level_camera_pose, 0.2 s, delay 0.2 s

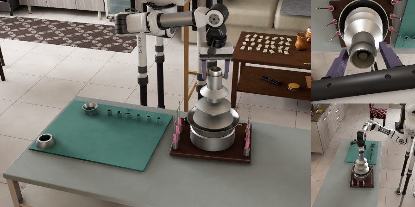R 186 726 1350, 1 100 0, -100 1 6, 66. Base. Camera 1024, -2 53 85, 100 4 0
R547682587501600500400501506066 B500500500

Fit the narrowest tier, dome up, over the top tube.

R546670588
